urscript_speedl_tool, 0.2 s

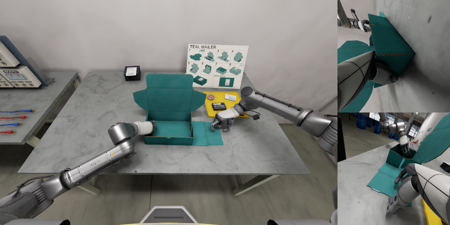R 287 651 424, -14 96 -26, -99 -14 1, 27, tips 15 20 122, 17 81 123, 7 47 80, -11 43 71. L -133 643 444, -18 71 69, -98 -10 -16, 4, tips 19 -51 133, 24 -71 134, 7 -73 135, -11 -74 131. Base. Head 0 49. Camera 670, 0 76 65, 100 0 0

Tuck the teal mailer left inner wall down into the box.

speedl(in_tool([0.011, 0.005, 0.025, 0.00, 0.00, 0.05]), a=5) # right
rq_move(188) # right
set_thumb([0.000, 0.000, 0.000]) # right
set_index([0.000, 0.000, 0.000]) # right
set_middle([0.000, 0.000, 0.000]) # right
set_ring([0.000, 0.000, 0.000]) # right
speedl(in_tool([0.000, 0.000, 0.000, 0.00, 0.00, 0.00]), a=5) # left
rq_move(255) # left
set_thumb([0.000, 0.000, 0.000]) # left
set_index([0.000, 0.000, 0.000]) # left
set_middle([0.000, 0.000, 0.000]) # left
set_ring([0.000, 0.000, 0.000]) # left
set_base([0.000, 0.000, 0.00])
set_head([0.00, 0.00])
